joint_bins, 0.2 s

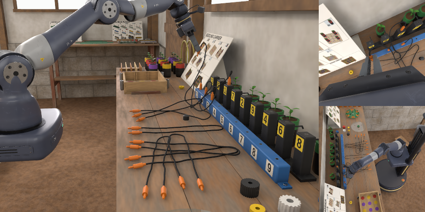R joints -33 66 12 -18 80 39, 714 350 228, 47 -6 -88, -11 -99 1, 11. Torso joints 484. Base. Camera 391 -924 373, 12 95 -30, 99 -12 0

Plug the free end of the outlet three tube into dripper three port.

132 135 126 121 101 117 0 128 128 128 128
